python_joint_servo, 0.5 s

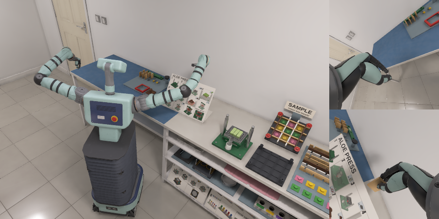R joints 81 107 -41 60 136 -100 14, 472 -626 344, 4 2 -100, 100 -4 4, 3, tips 13 32 105, 20 47 106, 5 47 105. L joints 102 115 -60 112 131 -89 48, 452 395 316, 0 0 -100, -100 9 0, 1, tips 13 -29 104, 13 -49 105, 6 -37 62. Torso joints 159. Base. Camera -1212 -531 1240, 79 8 -61, 13 -99 3
right.servo_j([1.405, 1.874, -0.709, 1.050, 2.380, -1.739, 0.252])
right.gripper.move(0.003)
right.move_thumb(0.013, 0.032, 0.105)
right.move_index(0.020, 0.047, 0.106)
right.move_middle(0.005, 0.047, 0.105)
left.servo_j([1.781, 2.008, -1.053, 1.950, 2.286, -1.561, 0.834])
left.gripper.move(0.001)
left.move_thumb(0.013, -0.029, 0.104)
left.move_index(0.013, -0.049, 0.105)
left.move_middle(0.006, -0.037, 0.062)
torso.move(0.159)
base.move(0.000, 0.000, 0.000)

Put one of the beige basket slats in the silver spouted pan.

right.servo_j([1.403, 1.873, -0.711, 1.036, 2.384, -1.738, 0.239])
right.gripper.move(0.000)
right.move_thumb(0.014, 0.048, 0.098)
right.move_index(0.018, 0.039, 0.103)
right.move_middle(0.005, 0.039, 0.101)
left.servo_j([1.785, 2.004, -1.046, 1.957, 2.286, -1.571, 0.850])
base.move(-0.009, -0.015, -0.074)
